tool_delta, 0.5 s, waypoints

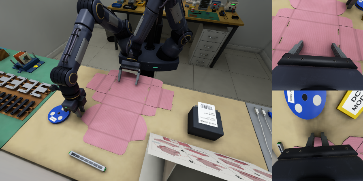R -266 540 306, -2 99 -12, 15 12 98, 22. L -41 536 526, -18 64 -74, -97 0 24, 100. Base. Camera 554, 2 76 64, 100 -2 0

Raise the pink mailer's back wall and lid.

R493502500502502524499 L490498507500496500500 B500500500
